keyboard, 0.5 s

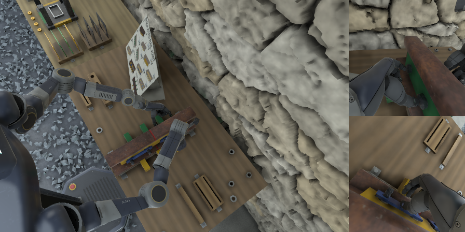R 82 1200 394, -32 82 48, 45 58 -68, 16, tips 15 32 125, 24 62 125, 6 62 126, -10 40 66, -21 39 59. L 20 1198 491, 39 71 -59, -83 0 -56, 58, tips 15 4 124, 15 -96 125, 6 -43 74, -10 -40 66, -21 -39 59. Base. Camera 1286, 6 91 40, 100 -7 0

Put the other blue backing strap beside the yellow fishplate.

R> d21 r13 s32 thumb 0 4 -1
